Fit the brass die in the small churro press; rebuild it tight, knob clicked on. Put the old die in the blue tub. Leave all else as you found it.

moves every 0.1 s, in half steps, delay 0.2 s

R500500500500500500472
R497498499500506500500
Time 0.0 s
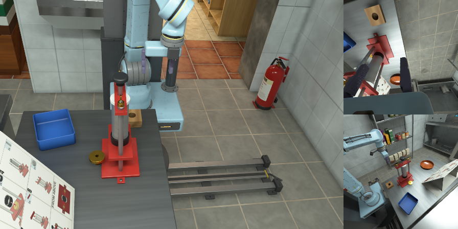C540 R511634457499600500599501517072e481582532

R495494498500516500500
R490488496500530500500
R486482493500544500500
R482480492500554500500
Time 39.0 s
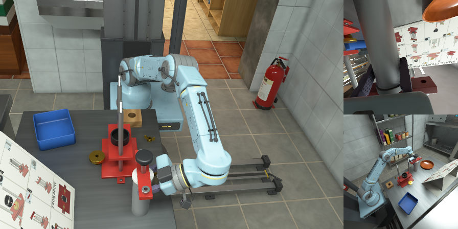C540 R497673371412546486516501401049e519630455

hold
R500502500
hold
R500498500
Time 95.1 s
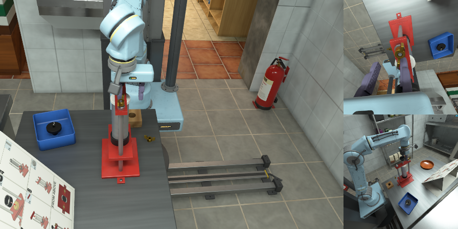C540 R481632416499600500401499484044e477588497

R518502460
R501500459
R482502462
R469502472
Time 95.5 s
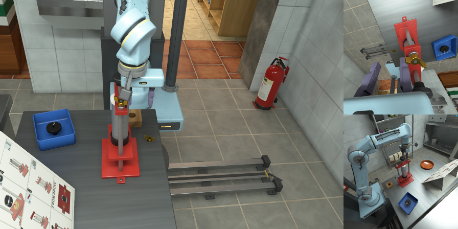C540 R487632411499600500401499484044e478590492

R461500490
R460500508
R465500525
R476500538
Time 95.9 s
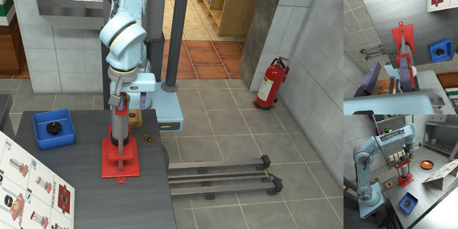C540 R481632406500600500401500484044e477593486

R497500545
R515500542
R530500531
R538500513
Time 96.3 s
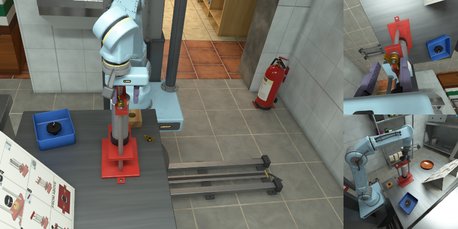C540 R477632413499600500401499484044e476589494

R541500494
R537500479
R522500463
R506502457
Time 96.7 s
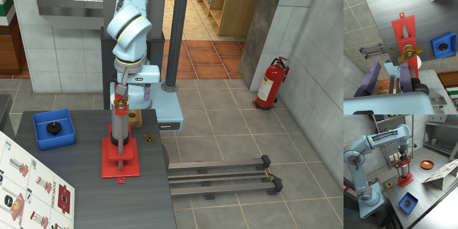C540 R485632415499600500401499484044e478588497

R487502458
R472502468e483516468
R460500486
R458500504
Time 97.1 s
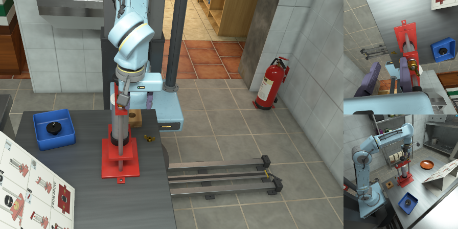C540 R485632407499600500401499484044e478592488

R464500523
R476500536
R494500543
R508500542
